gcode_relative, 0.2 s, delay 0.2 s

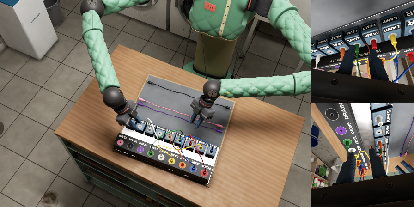R 926 -153 202, 1 48 -88, -100 1 0, 27. L 791 88 138, 49 -16 -86, 54 83 15, 27. Base. Camera 1513 183 1541, -47 -19 -86, -37 93 -1

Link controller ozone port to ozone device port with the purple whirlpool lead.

T1 G91 G1 X-25.7 Y-9.3 Z5.6 A-6.6 B0.3 C-0.1 S27.2
T2 G91 G1 X-10.5 Y12.2 Z4.1 A5.2 B4.5 C-4.0 S27.2
